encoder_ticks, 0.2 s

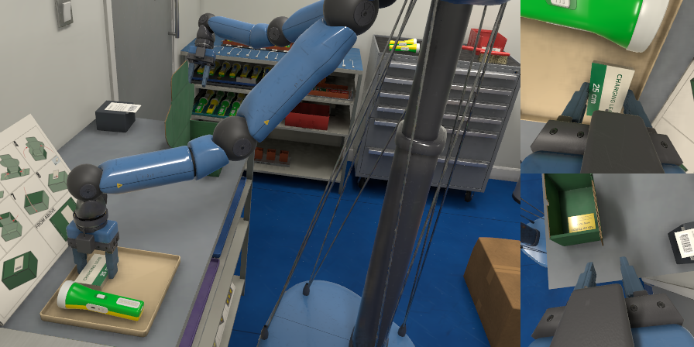R joints 14 54 37 33 -104 -115, 676 -243 188, -8 57 -82, 96 25 8, 44. L joints 42 36 49 0 -85 61, 489 587 18, 0 0 -100, 97 22 0, 61. Torso joints 737. Base. Camera -105 1257 744, 28 -83 -48, -93 -36 7
2208,2665,2472,2425,865,735,44,2529,2452,2608,2048,1081,2739,61,737,0,0,2048

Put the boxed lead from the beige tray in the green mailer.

2208,2665,2473,2425,865,735,44,2529,2450,2610,2048,1081,2738,56,737,0,0,2048
